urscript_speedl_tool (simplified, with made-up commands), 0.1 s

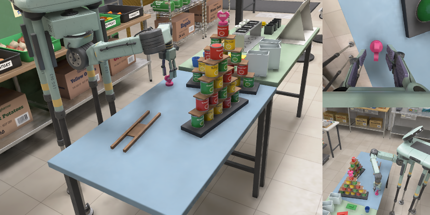R -15 704 1646, 0 100 0, 70 0 -71, 53. Base. Camera 769, -4 48 87, 100 8 0

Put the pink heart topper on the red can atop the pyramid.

speedl(in_tool([0.006, -0.001, 0.082, 0.00, 0.00, 0.00]), a=5)
rq_move(169)
set_base([0.000, 0.000, 0.00])
